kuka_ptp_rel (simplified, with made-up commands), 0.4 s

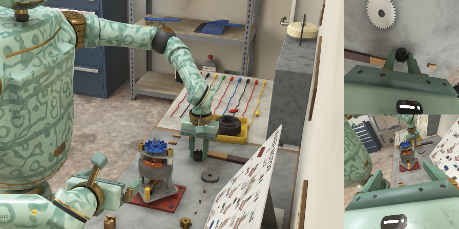R joints 60 72 -63 102 -49 75 -110, 433 -223 211, -4 95 -30, 100 4 0, 110. L joints 87 41 -99 91 106 -87 -11, 516 222 29, 0 0 -100, -100 -2 0, 31. Torso joints 302. Base. Camera 818 -995 823, -27 84 -46, 95 32 2

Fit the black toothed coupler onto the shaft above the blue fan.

R: PTP_REL {A1 0.00, A2 -0.02, A3 0.00, A4 -0.06, A5 0.00, A6 0.04, A7 -0.04}
L: PTP_REL {A1 9.61, A2 1.03, A3 0.83, A4 6.56, A5 10.22, A6 -9.02, A7 8.56}
L: GRIP(11.7)
